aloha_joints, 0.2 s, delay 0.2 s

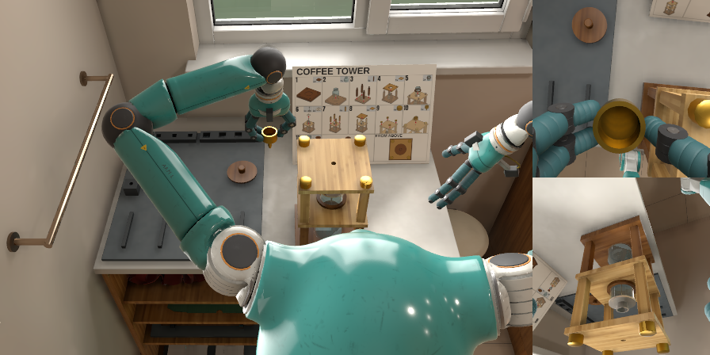R joints 61 86 -21 131 -61 76 79, 328 -171 1133, 14 53 -84, -97 24 0, 126, tips 0 -75 146, 12 74 147, -12 74 147. L joints 110 75 -76 113 -77 91 -20, 434 219 1136, 22 4 -97, 13 -99 -1, 30, tips 0 24 145, 12 -24 146, -12 -23 146. Torso joints 484. Base. Camera -471 95 1971, 67 10 -74, 11 -99 -4
[1.924, 1.317, -1.323, 1.975, -1.345, 1.589, -0.351, 0.24, 0.000, 0.024, 0.145, 0.012, -0.024, 0.146, -0.012, -0.023, 0.146, 1.068, 1.508, -0.375, 2.282, -1.065, 1.326, 1.373, 1.00, 0.000, -0.075, 0.146, 0.012, 0.074, 0.147, -0.012, 0.074, 0.147, 0.484, 0.000, 0.000, 0.000]

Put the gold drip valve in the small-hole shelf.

[2.016, 1.125, -1.283, 1.986, -1.286, 1.583, -0.294, 0.12, 0.000, 0.011, 0.140, 0.012, -0.014, 0.143, -0.012, -0.014, 0.143, 1.066, 1.507, -0.376, 2.282, -1.066, 1.325, 1.371, 1.00, 0.000, -0.075, 0.146, 0.012, 0.074, 0.147, -0.012, 0.074, 0.147, 0.485, 0.000, 0.000, 0.000]
